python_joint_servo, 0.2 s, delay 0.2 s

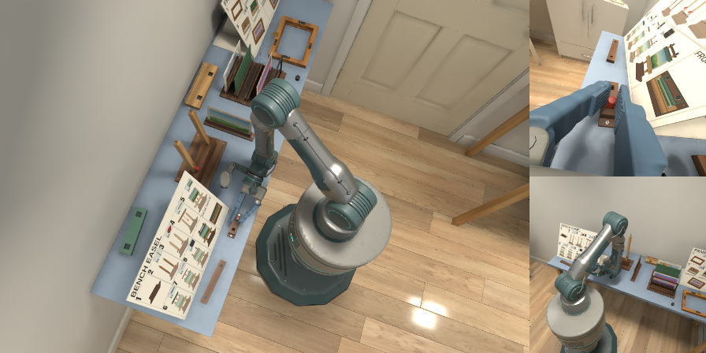R joints 43 50 137 80 64 -7, 386 -31 44, 44 79 -42, 87 -49 0, 13. Torso joints 130. Base. Camera 428 329 1525, -10 -33 -94, -99 5 9
arm.servo_j([0.747, 0.872, 2.383, 1.388, 1.111, -0.127])
arm.gripper.move(0.013)
torso.move(0.130)
base.move(0.000, 0.000, 0.000)

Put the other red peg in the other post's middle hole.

arm.servo_j([0.749, 0.850, 2.393, 1.380, 1.114, -0.112])
arm.gripper.move(0.006)
